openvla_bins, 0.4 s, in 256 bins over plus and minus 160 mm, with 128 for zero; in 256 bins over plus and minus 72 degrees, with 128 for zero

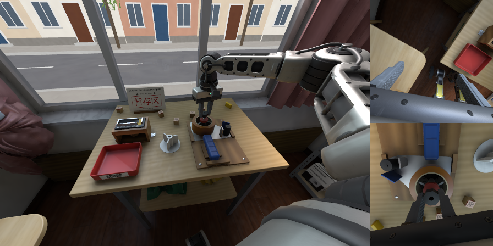R 89 -44 552, 0 77 64, -93 23 -27, 29. L -460 -1 242, 0 77 64, 91 -27 32, 110. Base. Head -25 40. Camera 426, 0 -77 -64

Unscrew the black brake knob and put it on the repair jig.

130 128 124 128 131 130 43 128 128 128 128 128 128 255 128 128 128 128 128
